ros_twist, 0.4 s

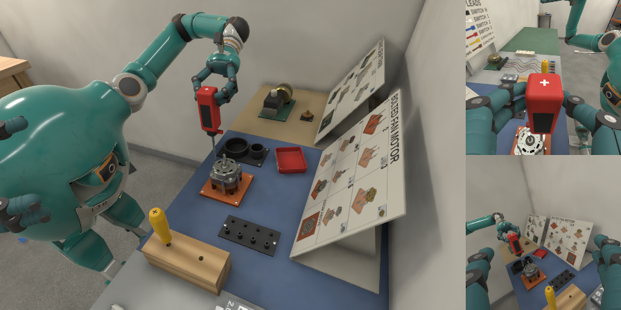R 385 -196 1212, 53 84 -9, 83 -54 -16, 126, tips 0 -75 146, 12 74 147, -12 74 147. L 414 188 1101, 5 -92 -38, -100 -5 -1, 35, tips 0 27 145, 12 -26 146, -12 -25 146. Base. Camera 697 -286 1387, -33 68 -66, 92 39 -6

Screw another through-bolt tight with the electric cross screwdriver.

right_twist: {linear: {x: 0.000, y: 0.000, z: 0.000}, angular: {x: 0.00, y: 0.00, z: 0.00}}
right_gripper: {position: 0.126}
right_thumb: {thumb_x: 0.000, thumb_y: 0.000, thumb_z: 0.000}
right_index: {index_x: 0.000, index_y: 0.000, index_z: 0.000}
right_middle: {middle_x: 0.000, middle_y: 0.000, middle_z: 0.000}
left_twist: {linear: {x: 0.003, y: 0.053, z: -0.034}, angular: {x: 0.00, y: 0.00, z: -0.48}}
left_gripper: {position: 0.021}
left_thumb: {thumb_x: 0.000, thumb_y: 0.000, thumb_z: 0.000}
left_index: {index_x: 0.000, index_y: 0.000, index_z: 0.000}
left_middle: {middle_x: 0.000, middle_y: 0.000, middle_z: 0.000}
cmd_vel: {linear: {x: 0.000, y: 0.000}, angular: {z: 0.000}}
